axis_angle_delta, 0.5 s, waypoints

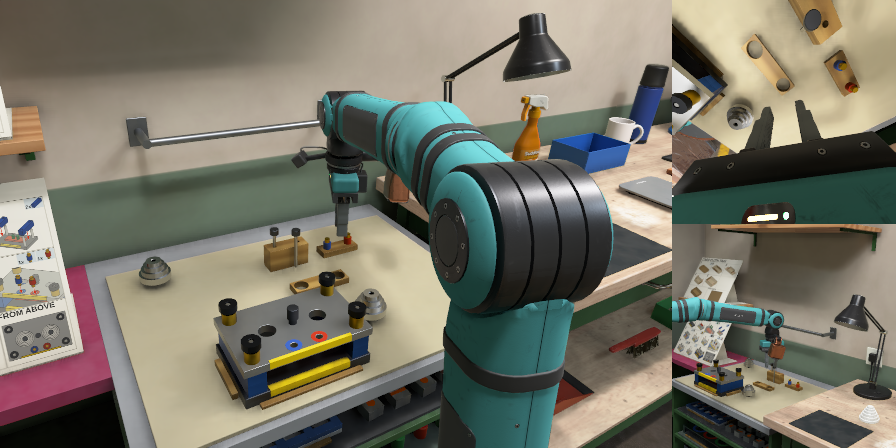R 566 -375 140, -1 0 -100, 70 -71 -1, 32. Camera 8 333 601, 56 -69 -45, -77 -64 4

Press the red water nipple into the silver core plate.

position: 7.2 -11.9 -5.7; rotation: -0.01 -0.03 -1.00 4.9
